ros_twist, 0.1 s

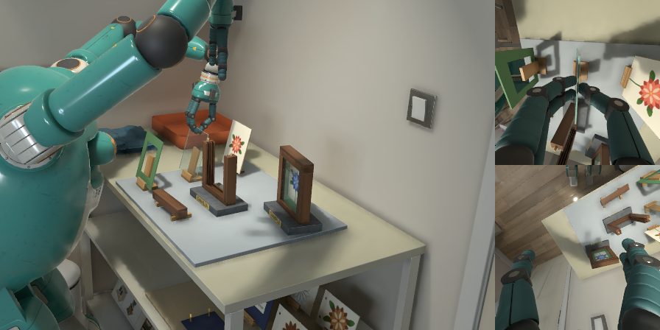R 434 -71 1263, 0 0 -100, 0 100 0, 126, tips 0 -75 146, 12 74 147, -12 74 147. L 410 396 969, -23 -10 -97, 89 38 -25, 0, tips 0 9 146, 12 -8 147, -12 -9 147. Base. Camera 323 -1408 1547, 13 92 -36, 99 -12 4

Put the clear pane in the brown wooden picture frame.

right_twist: {linear: {x: 0.000, y: 0.000, z: 0.000}, angular: {x: 0.00, y: 0.00, z: 0.00}}
right_gripper: {position: 0.126}
right_thumb: {thumb_x: 0.000, thumb_y: 0.000, thumb_z: 0.000}
right_index: {index_x: 0.000, index_y: 0.000, index_z: 0.000}
right_middle: {middle_x: 0.000, middle_y: 0.000, middle_z: 0.000}
left_twist: {linear: {x: 0.000, y: 0.000, z: 0.000}, angular: {x: 0.00, y: 0.00, z: 0.00}}
left_gripper: {position: 0.000}
left_thumb: {thumb_x: 0.000, thumb_y: -0.063, thumb_z: -0.041}
left_index: {index_x: 0.000, index_y: 0.049, index_z: -0.030}
left_middle: {middle_x: 0.000, middle_y: 0.050, middle_z: -0.027}
cmd_vel: {linear: {x: 0.000, y: 0.000}, angular: {z: 0.00}}
